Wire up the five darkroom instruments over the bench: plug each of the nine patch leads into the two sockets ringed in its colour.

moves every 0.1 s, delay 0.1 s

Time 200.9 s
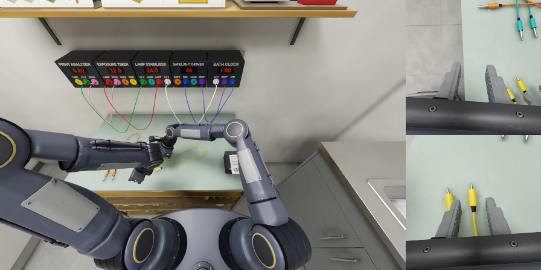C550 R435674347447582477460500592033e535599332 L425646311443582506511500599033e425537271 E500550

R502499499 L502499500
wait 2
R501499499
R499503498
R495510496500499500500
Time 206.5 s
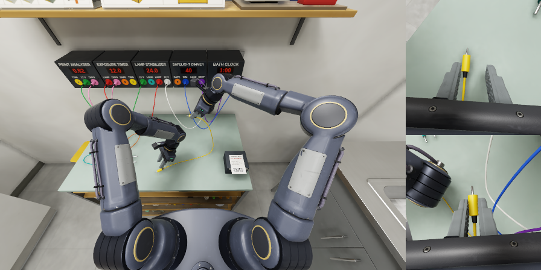C550 R487612372444582515525500597012e574556308 L440674339450582472451500587033e436566317 E500550

hold
hold
R500499499 L499506494
L498514489
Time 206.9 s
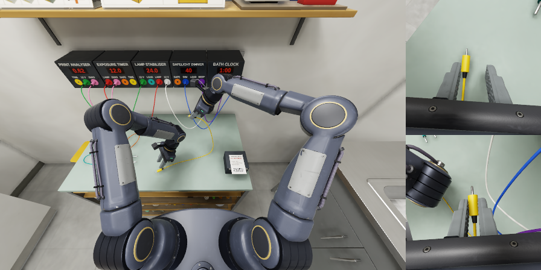C550 R487613372444582515525500597012e574556308 L440675338450582472451500587033e436566318 E500550

L497518488
L497517490
L497513494
L497509496
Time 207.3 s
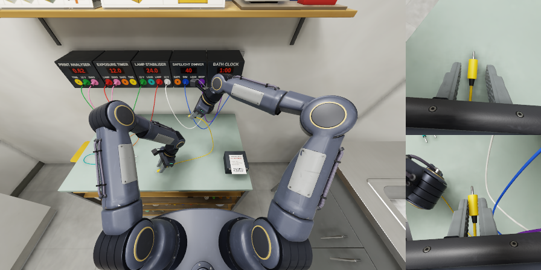C550 R487613372445582515525500597012e574556308 L438682334450582472451500587033e436569320 E500550

L499505498
hold
hold
L500499499500501499467
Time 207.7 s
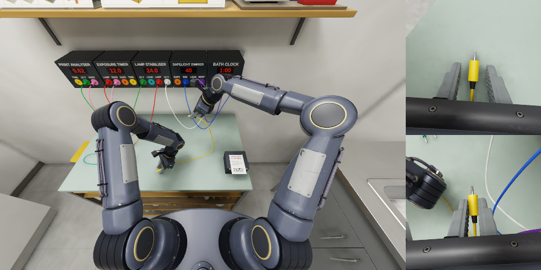C550 R487613372444582515525500597012e574556308 L438683334450582472451500587033e436570320 E500550

hold
L500499499500500500500
hold
hold
